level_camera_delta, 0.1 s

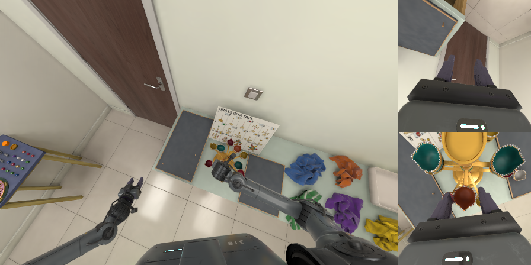R 134 814 107, 17 95 26, 83 0 -56, 62. L -370 839 20, -7 74 67, -100 0 -10, 47. Base. Head -6 69. Camera 1055, 0 93 36, 100 0 0

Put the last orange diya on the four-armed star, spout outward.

R500499500500500500502 L500500500 E501500
